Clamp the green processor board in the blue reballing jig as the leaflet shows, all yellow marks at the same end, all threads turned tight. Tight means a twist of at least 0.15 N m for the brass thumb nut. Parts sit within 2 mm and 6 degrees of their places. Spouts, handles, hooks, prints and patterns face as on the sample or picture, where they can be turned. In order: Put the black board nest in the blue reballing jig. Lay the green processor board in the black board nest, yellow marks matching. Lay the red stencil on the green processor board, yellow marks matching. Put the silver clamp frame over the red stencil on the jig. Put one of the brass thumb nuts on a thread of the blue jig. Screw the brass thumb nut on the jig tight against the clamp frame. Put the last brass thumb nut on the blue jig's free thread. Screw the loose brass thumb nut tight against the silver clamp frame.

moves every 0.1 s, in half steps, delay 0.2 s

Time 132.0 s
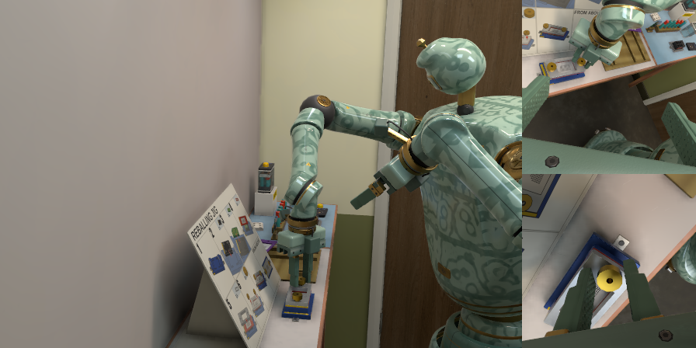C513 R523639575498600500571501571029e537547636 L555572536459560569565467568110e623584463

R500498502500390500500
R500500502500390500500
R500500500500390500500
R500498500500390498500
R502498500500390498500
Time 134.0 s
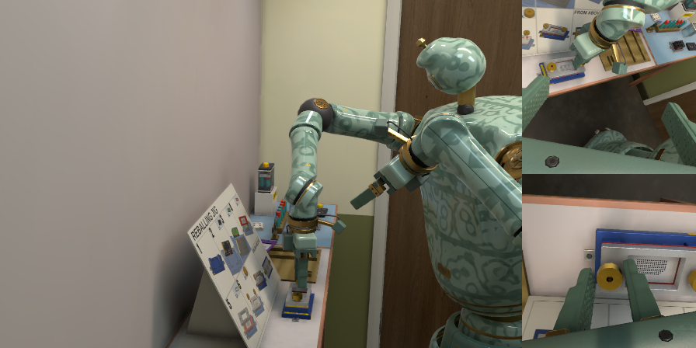C513 R523639575498600500519500402029e536549637 L555572536459560569565467568110e623584463

R500500502500496500496
hold
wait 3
R500500502500528500500
R500500502500560500500
R500500502500584500500e501498496
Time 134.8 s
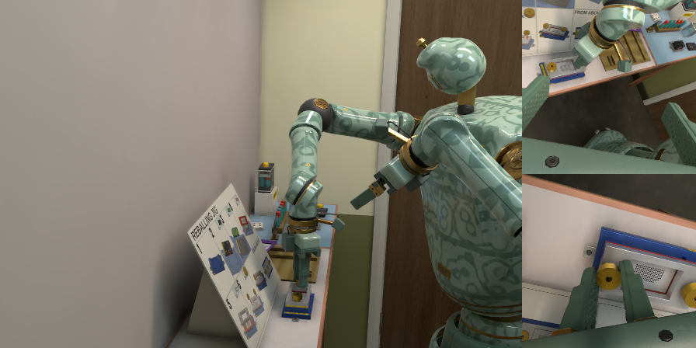C513 R523639575498600499531500405022e536549637 L555572536459560569565467568110e623584463

R500500502500602500500
R500500502500610500500
R500500502500610500500
R500500502500612500500
R500500500500612500500e501496498
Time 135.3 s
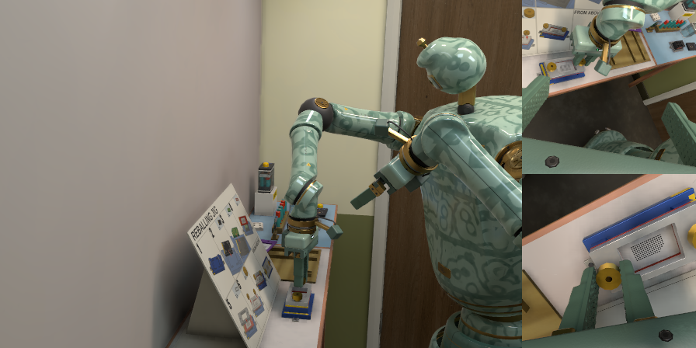C513 R523639575498600500453499412022e536549637 L555572536459560569565467568110e623584463

R500500500500610500500
R500500500500610500500
R500500500500610500500
R500500500500610500500
R500500500500612500500
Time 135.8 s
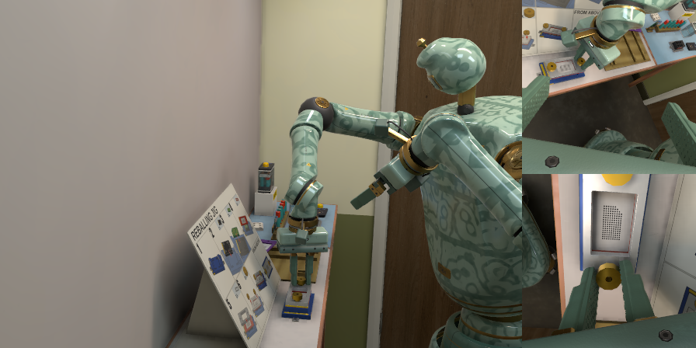C513 R523639575498600500400498497022e536549637 L555572536459560569565467568110e623584463

R498500500500612500500e501496498
R498500500500610500500
R498500500500610500500
R498500500500610500500
R498500500500606500500
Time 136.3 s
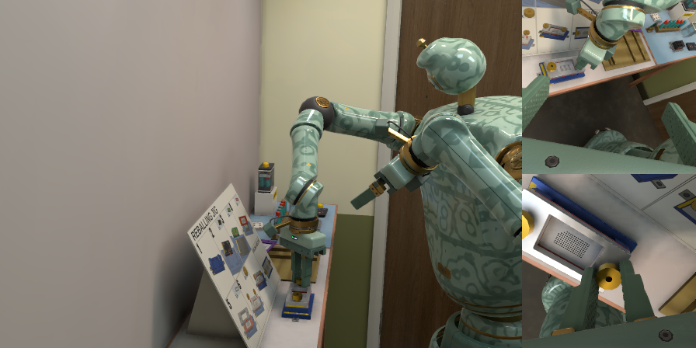C513 R523639575499600500448500586022e536548637 L555572536459560569565467568110e623584463

R499500502500580500500
R499500502500552500500
R499500502500540500500
R499500502500536500500
R499500502500536500500e503494495
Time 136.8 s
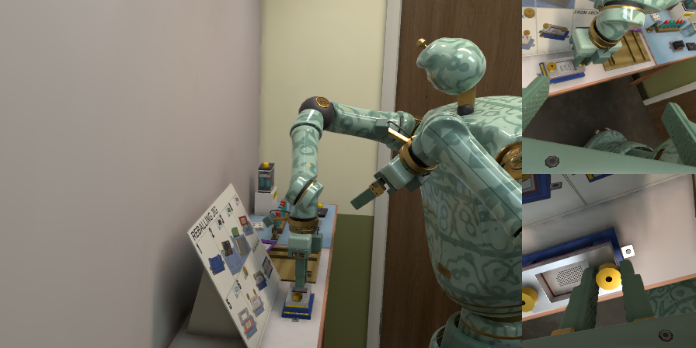C513 R523639575499600500528501596022e536548636 L555572536459560569565467568110e623584463

R499500502500536500500
R500500500500486500500
hold
hold
hold
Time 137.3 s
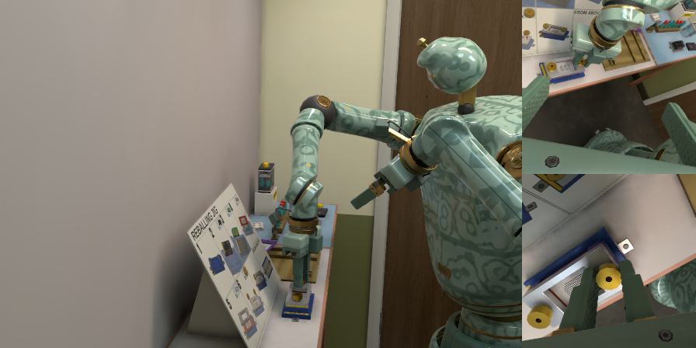C513 R523639575499600499546501589022e537547636 L555572536459560569565467568110e623584463

hold
R500500502500502500490
R500500502500506500500
R500500502500516500500
R500500502500528500500
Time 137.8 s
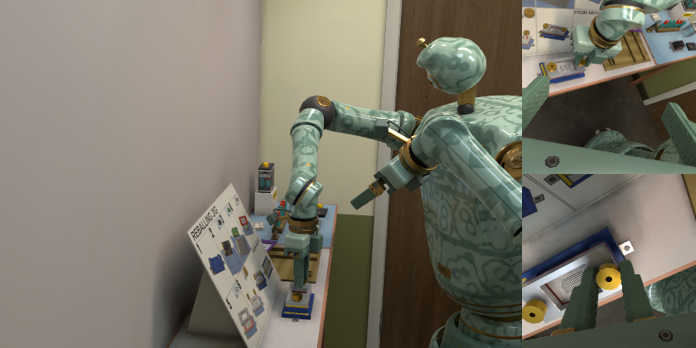C513 R523639575499600499542501591022e537547636 L555572536459560569565467568110e623584463

R500500502500534500500
R500500502500534500500
R500500502500530500500
R500500502500524500500
R500500502500516500500
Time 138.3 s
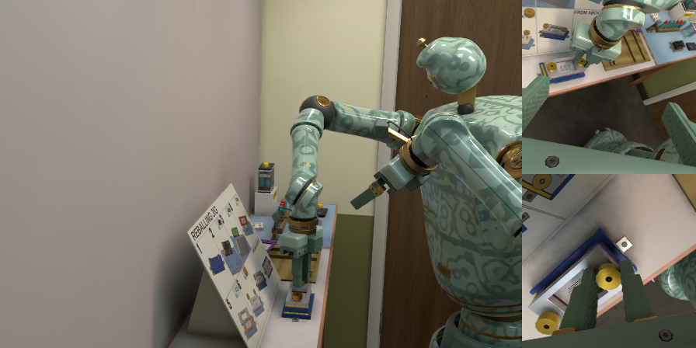C513 R523639575499600499563501577022e537547636 L555572536459560569565467568110e623584463

hold
hold
R500500502500504500510
R500500502500502500507
hold
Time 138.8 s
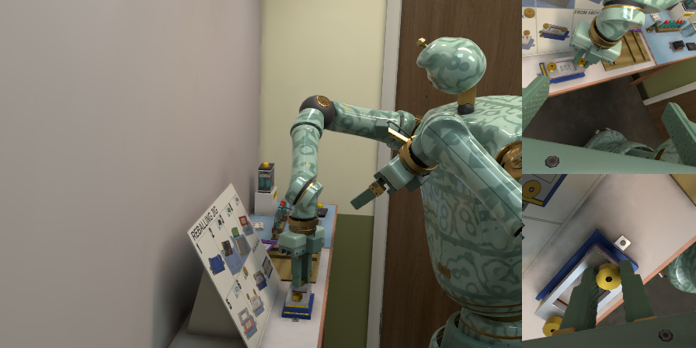C513 R523639575499600499569501572022e537547636 L555572536459560569565467568110e623584463

R502498500
hold
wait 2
R500478500500500500531
R502456500500500502500
R516432498503500514500
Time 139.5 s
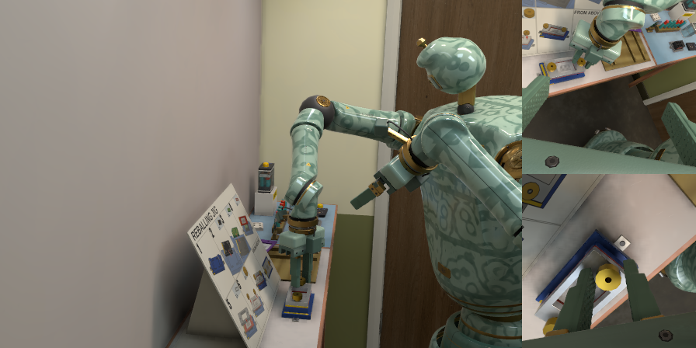C513 R523639575499600499570501572029e537547636 L555572536459560569565467568110e623584463

R530416497506500525500
R542420494506500534500
R546436496506500534500
R538456497505500523500
R528470498503500514500
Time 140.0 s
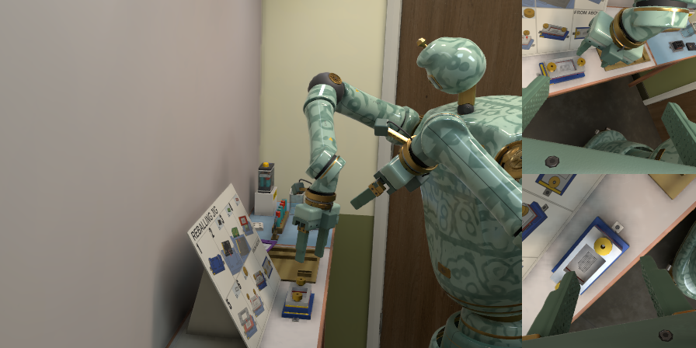C513 R529621574482598502569511572060e543530635 L555572536459560569565467568110e623584463

R516484498501500506500
hold
hold
R500500500
hold
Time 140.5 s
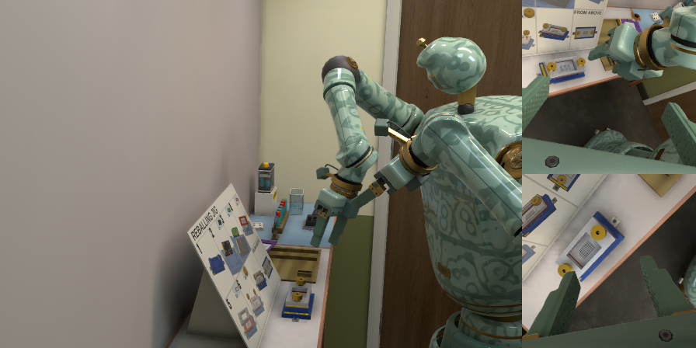C513 R536614573470595504567518572060e550522631 L555572536459560569565467568110e623584463

hold
hold
hold
hold
hold
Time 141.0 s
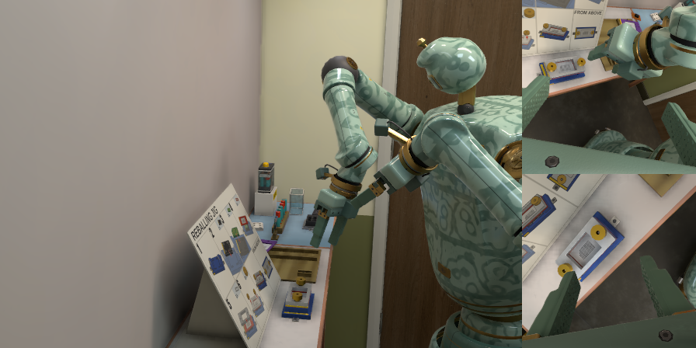C513 R536614573470595504567518572060e550522631 L555572536459560569565467568110e623584463

hold
hold
hold
hold
hold
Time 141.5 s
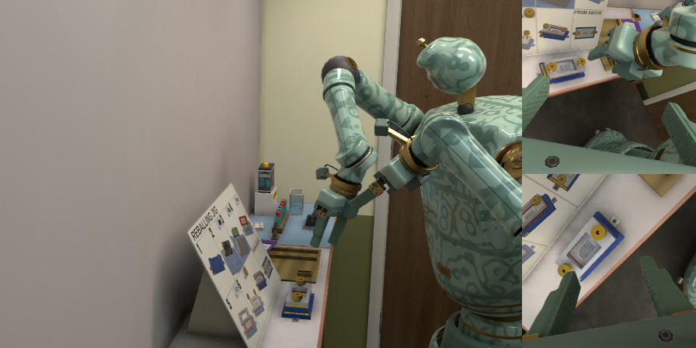C513 R536614573470595504567518572060e550522631 L555572536459560569565467568110e623584463

done
